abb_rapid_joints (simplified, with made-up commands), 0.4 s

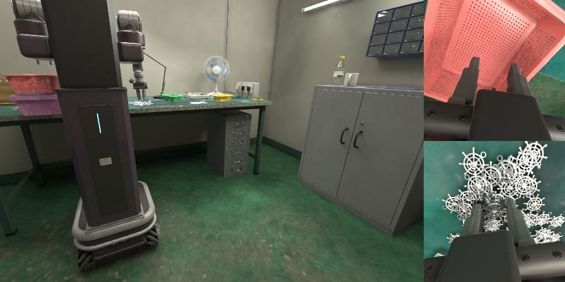R joints 9 73 17 57 -4 37 30, 525 -270 779, -8 -3 -100, -58 -81 7, 34. L joints 12 11 18 129 0 22 0, 326 244 1014, -1 0 -100, 20 -98 0, 42. Torso joints 776. Base. Camera -1108 -65 963, 84 -43 -32, -45 -89 2
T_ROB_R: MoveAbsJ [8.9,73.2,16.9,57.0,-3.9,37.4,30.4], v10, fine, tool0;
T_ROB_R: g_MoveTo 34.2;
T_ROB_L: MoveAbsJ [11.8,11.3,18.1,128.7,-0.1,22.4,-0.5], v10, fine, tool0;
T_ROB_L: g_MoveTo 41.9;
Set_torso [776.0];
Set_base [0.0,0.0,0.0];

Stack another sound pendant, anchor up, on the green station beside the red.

T_ROB_R: MoveAbsJ [8.8,68.8,17.5,60.1,-3.9,38.1,30.3], v60, fine, tool0;
T_ROB_R: g_MoveTo 28.2;
Set_base [-0.1,-0.2,0.0];
